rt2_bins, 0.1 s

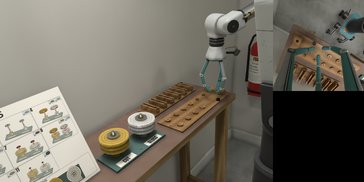R 385 -310 61, 0 1 -100, -10 100 1, 29, tips 0 -21 199, 18 11 200, -18 11 200. Base. Camera -158 565 515, 72 -57 -39, -65 -75 -10

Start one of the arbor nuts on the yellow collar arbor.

0 128 127 123 128 128 128 212 128 128 128 128 128 128 128 128 128 128 128 128
